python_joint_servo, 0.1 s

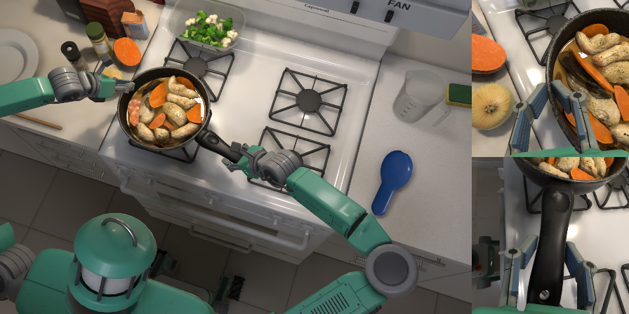R joints 117 44 62 115 115 31 -15, 503 -97 117, 22 67 -71, 95 -32 -1, 37. L joints 125 51 51 105 97 33 38, 620 269 121, 55 -39 -73, -30 -92 27, 6. Torso joints 299. Base. Camera 99 -255 1282, 33 12 -94, 31 -95 -1
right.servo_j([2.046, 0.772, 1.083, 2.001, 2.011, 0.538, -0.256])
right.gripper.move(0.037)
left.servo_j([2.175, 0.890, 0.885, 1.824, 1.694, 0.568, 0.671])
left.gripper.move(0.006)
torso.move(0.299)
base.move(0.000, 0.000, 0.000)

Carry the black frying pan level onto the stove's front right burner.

right.servo_j([2.051, 0.817, 1.099, 2.011, 2.031, 0.565, -0.291])
right.gripper.move(0.027)
left.servo_j([2.193, 0.870, 0.888, 1.836, 1.681, 0.573, 0.699])
left.gripper.move(0.000)
